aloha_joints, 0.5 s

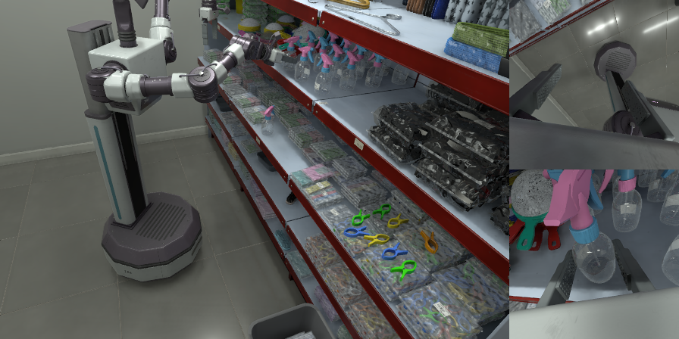R joints 92 -10 -65 69 -40 -32 92, 645 308 1136, 63 72 -31, 75 -66 1, 58. L joints 18 146 17 125 -79 65 131, 251 349 1166, 0 0 -100, 0 -100 0, 104. Torso joints 621. Camera 879 -1138 1592, -20 78 -59, 96 28 4
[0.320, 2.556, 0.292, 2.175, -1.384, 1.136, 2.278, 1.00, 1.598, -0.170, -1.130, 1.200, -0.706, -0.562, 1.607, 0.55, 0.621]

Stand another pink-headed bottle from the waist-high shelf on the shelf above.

[0.320, 2.555, 0.292, 2.175, -1.385, 1.135, 2.278, 1.00, 1.594, -0.166, -1.131, 1.211, -0.706, -0.568, 1.608, 0.52, 0.621]
